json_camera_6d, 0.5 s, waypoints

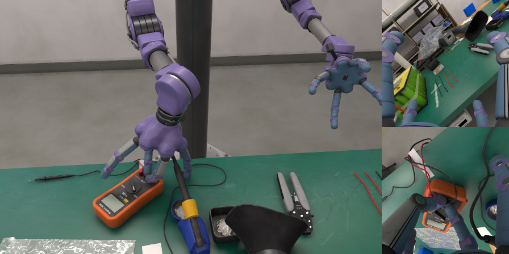R -113 126 911, -31 80 51, 31 59 -74, 3, tips 0 -11 178, 116 0 177, 0 12 178, -116 0 177. L 477 -87 1020, -22 66 -72, -97 -23 8, 195, tips 0 110 179, 110 0 179, 0 -110 179, -110 0 179. Camera 723, 0 -78 -62
{"right": {"position": [-0.113, 0.126, 0.911], "rotation": [0.898, 0.070, 0.435, 0.315, 0.590, -0.744], "gripper": 0.003, "thumb": [0.000, -0.011, 0.178], "index": [0.116, 0.000, 0.177], "middle": [0.000, 0.012, 0.178], "ring": [-0.116, 0.000, 0.177]}, "left": {"position": [0.477, -0.087, 1.020], "rotation": [0.111, -0.714, -0.691, -0.970, -0.231, 0.083], "gripper": 0.195, "thumb": [0.000, 0.110, 0.179], "index": [0.110, 0.000, 0.179], "middle": [0.000, -0.110, 0.179], "ring": [-0.110, 0.000, 0.179]}}

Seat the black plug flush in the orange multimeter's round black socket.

{"right": {"position": [-0.113, 0.125, 0.909], "rotation": [0.898, 0.070, 0.435, 0.315, 0.590, -0.744], "gripper": 0.008, "thumb": [0.000, -0.014, 0.178], "index": [0.116, 0.000, 0.178], "middle": [0.000, 0.014, 0.178], "ring": [-0.116, 0.000, 0.177]}, "left": {"position": [0.477, -0.087, 1.020], "rotation": [0.110, -0.714, -0.691, -0.970, -0.230, 0.083], "gripper": 0.195, "thumb": [0.000, 0.110, 0.179], "index": [0.110, 0.000, 0.179], "middle": [0.000, -0.110, 0.179], "ring": [-0.110, 0.000, 0.179]}}
